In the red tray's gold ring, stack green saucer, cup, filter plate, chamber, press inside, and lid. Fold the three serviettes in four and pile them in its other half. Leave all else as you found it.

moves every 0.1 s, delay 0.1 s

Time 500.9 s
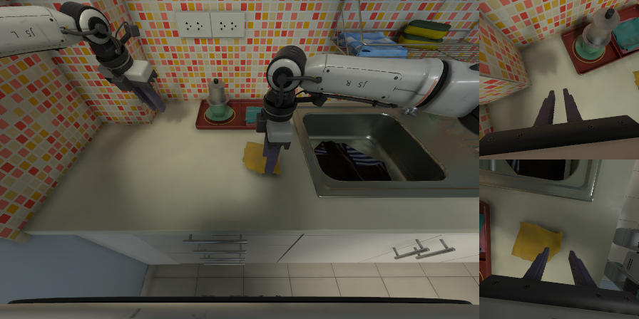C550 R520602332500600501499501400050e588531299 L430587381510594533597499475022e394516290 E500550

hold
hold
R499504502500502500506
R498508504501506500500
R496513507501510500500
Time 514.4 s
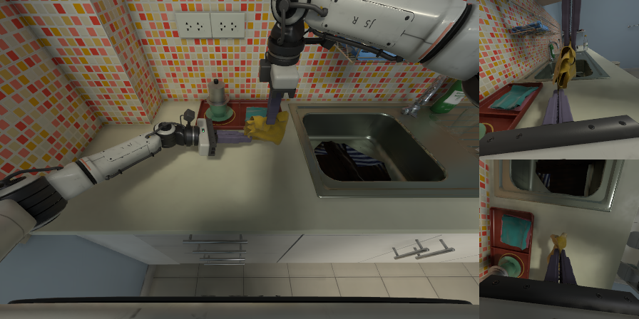C550 R521579353500599512500512401003e581521300 L509603361595524520521500402002e403573287 E500550

hold
L500500500500500500504
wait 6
R500500500500500500531
hold
hold
hold
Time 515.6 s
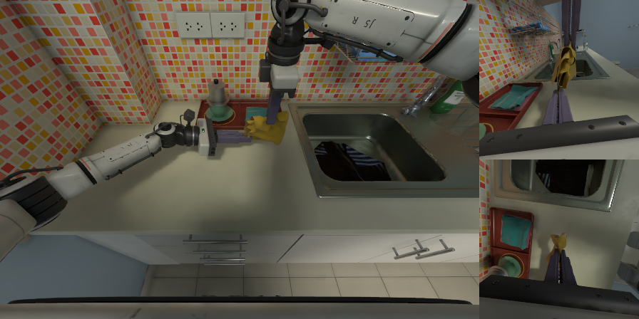C550 R521579353500599512500512401003e581521300 L509603361595524520521500402002e403573287 E500550

hold
hold
hold
hold
hold
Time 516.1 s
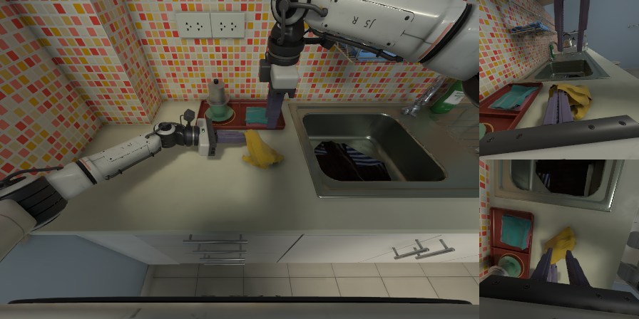C550 R521579353500599512500512401034e581521300 L509603361595524520521500402002e403573287 E500550

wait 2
R503498500500500502500 L499498500
R506496500500500504500 L498495499499500501500
R510494500499500508500 L497492498499500503500
R514493500499499511500 L495489498499500504500
R519490500499499514500 L494485498499500504500e488479504
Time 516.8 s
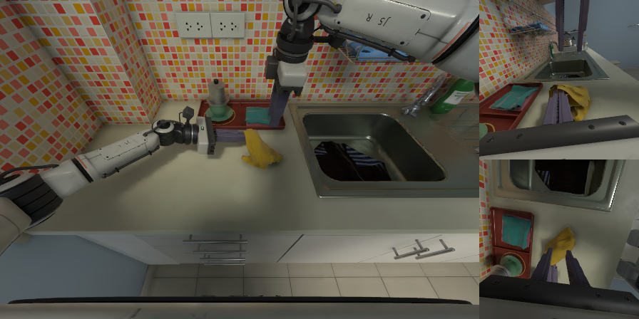C550 R524578353494599511499511401034e586522299 L508601361595526520521499402002e401571287 E500550

R520488500498499516500 L494482497499501505500
R520489500498499516500 L493481497499501506500
R519491500498500516500 L493480496498500508500
R517494500498500515500 L494477495498500510500
R514497501499500515500 L494475494498501512500
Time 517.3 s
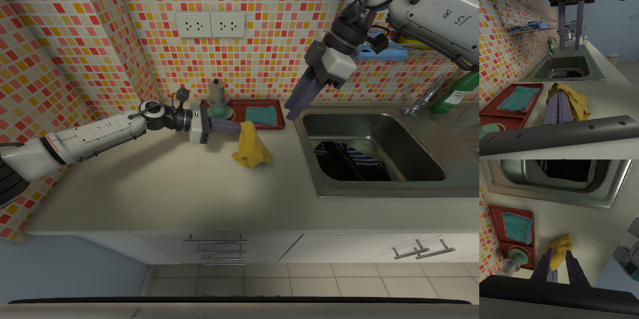C550 R534572353465593509498508400034e604528290 L504591359591536519521499402002e395557289 E500550

R512501501499501514500 L493473493497501514500
R510503501498501514500 L493470492496500516500
R509504501498501514500e513512489 L493469491496500516500
R510504501498501514500e513511487 L492469492496500516500
R510504501499501514500 L492469492496500517500
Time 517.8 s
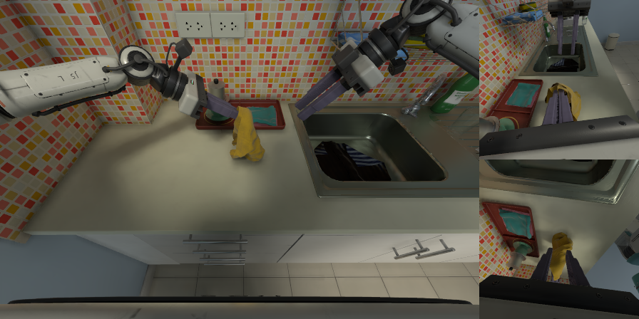C550 R541572353441580507495505400034e613536283 L501575355578560516521500402002e394532292 E500550

R509503501499500514500 L493469492496500517500
R508503500499500513500 L493468491497500516500
R506504500499501513500 L493469491498500516500e521461499
R504505501500501514500 L494469492499500517500
R502505501500501514500 L495468492500499517500
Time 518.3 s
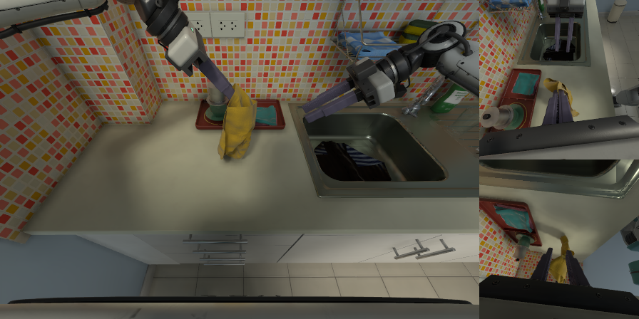C550 R546574354422562506492501400034e618543277 L496558350556582513521501402002e403510293 E500550

R501506501500502514500 L495468492500499517500
R500506500501502514500 L494469492500499516500
R500505500502501514500 L494469492501499516500
R500505501502501513500 L495469493501499516500
R500504501501502512500 L496472494501499515500
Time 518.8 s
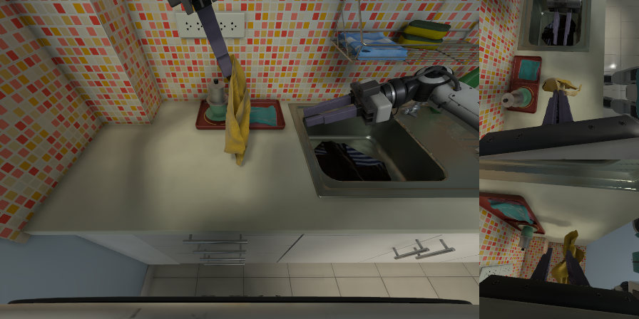C550 R546577354408539510490500401034e619552273 L493540346527595514522508403002e418493290 E500550

R500504500501502510500 L496476495501499513500
R500503500501501507500 L497482496501499509500
R500502500500500505500 L498489497500500506500
L498495499
hold
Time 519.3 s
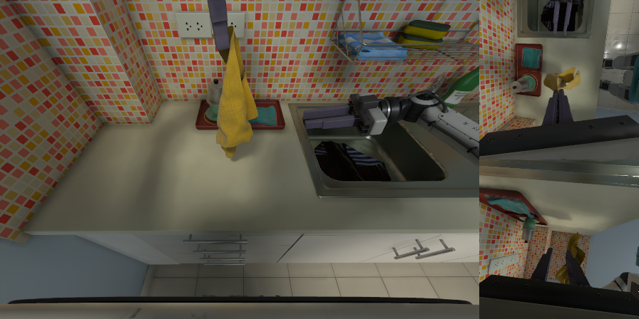C550 R546579354403523512487500401034e618559271 L491528343506599515521514403002e432485287 E500550

L500500500
hold
L501500500501500500500
hold
hold
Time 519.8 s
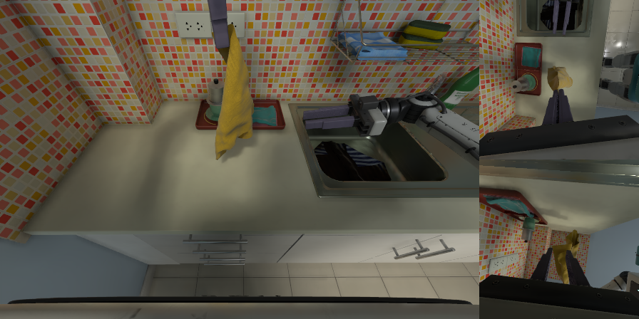C550 R546579354403522512488500401034e618559271 L491528343505599515520514403002e433485287 E500550

hold
hold
E500492
E500471
E500448
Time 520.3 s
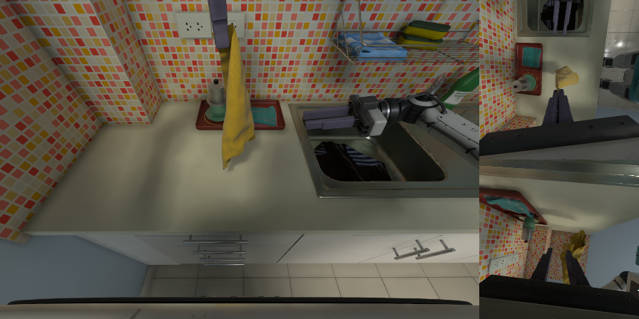C550 R546579354403522512488500401034e618559271 L491528343505599516520514403002e433485287 E500550

E500437
E500449
hold
hold
hold
